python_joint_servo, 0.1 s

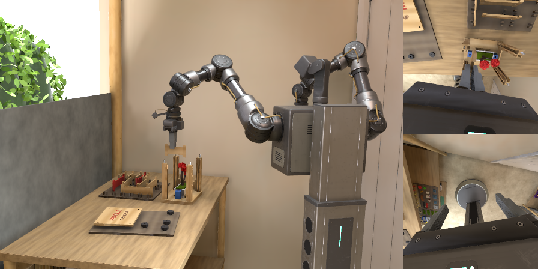R joints 148 8 -120 122 -41 38 -154, 379 -69 289, 0 0 -100, 0 -100 0, 110. L joints 130 10 87 119 65 31 8, 276 586 256, 1 1 -100, 82 -57 0, 5. Torso joints 678. Base. Camera -1728 924 618, 96 -23 -15, -22 -97 2
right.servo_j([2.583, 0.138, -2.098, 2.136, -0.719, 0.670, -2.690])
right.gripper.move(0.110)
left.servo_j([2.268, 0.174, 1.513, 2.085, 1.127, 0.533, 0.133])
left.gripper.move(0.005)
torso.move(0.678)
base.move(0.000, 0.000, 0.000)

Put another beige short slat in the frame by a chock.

right.servo_j([2.583, 0.137, -2.098, 2.134, -0.719, 0.671, -2.690])
left.servo_j([2.258, 0.201, 1.490, 2.147, 1.108, 0.507, 0.154])
left.gripper.move(0.000)
base.move(0.000, 0.000, -0.001)
